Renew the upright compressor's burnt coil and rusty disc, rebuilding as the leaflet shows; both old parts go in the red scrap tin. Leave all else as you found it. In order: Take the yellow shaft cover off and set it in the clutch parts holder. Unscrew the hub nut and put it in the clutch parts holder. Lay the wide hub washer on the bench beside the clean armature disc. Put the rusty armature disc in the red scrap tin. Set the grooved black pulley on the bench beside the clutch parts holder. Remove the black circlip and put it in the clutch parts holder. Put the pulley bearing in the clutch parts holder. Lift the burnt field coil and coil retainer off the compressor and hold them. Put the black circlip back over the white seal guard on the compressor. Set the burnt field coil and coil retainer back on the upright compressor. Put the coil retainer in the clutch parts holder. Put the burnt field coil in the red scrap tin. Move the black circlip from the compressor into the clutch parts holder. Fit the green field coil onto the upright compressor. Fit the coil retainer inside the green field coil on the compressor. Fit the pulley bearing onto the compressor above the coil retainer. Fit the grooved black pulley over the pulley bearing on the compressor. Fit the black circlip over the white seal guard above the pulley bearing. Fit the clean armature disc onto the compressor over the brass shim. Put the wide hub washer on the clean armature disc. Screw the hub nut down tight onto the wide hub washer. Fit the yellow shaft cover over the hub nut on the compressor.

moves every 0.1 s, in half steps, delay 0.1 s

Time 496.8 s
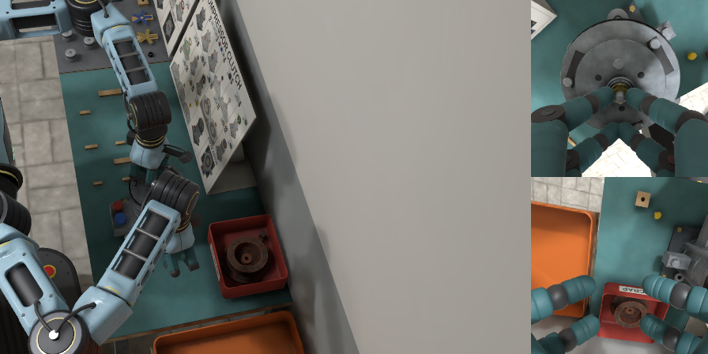C556 R497826417500600500456500590032t519476609i519524609m481524610r481476609e459783352 L482835470500600500458500409008t518512630i519489631m481495630r481505630e443782535

L512500514500624500500
L513500509500612500500
L513500506500596500500
L511500505500584500500
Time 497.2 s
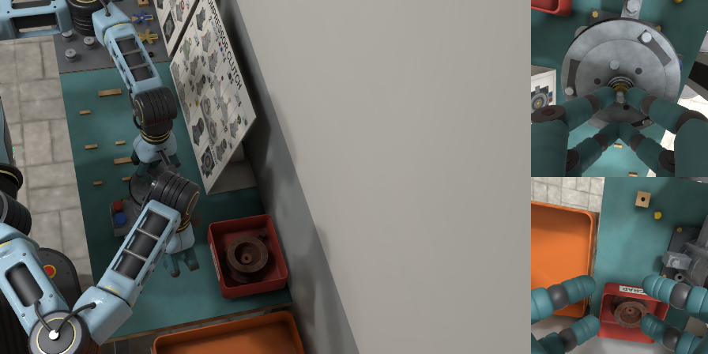C556 R497826417500600500456500590032t519476609i519524609m481524610r481476609e459783352 L484835472500600500408500461007t518512630i519489631m481495630r481505630e443783537

L509500501500570500500
L507500500500558500500
L504500501500546500500
L503500500500536500500
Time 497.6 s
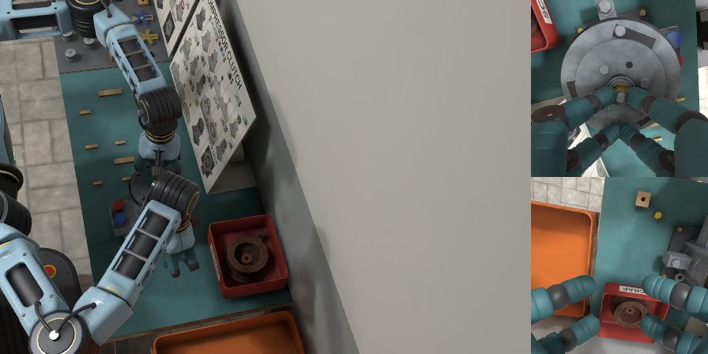C556 R497826417500600500456500590032t519476609i519524609m481524610r481476609e459783352 L486835472500600500400500502007t519513630i519489630m481495630r481505630e443784536

L500500500500522500500
hold
L497500500
hold
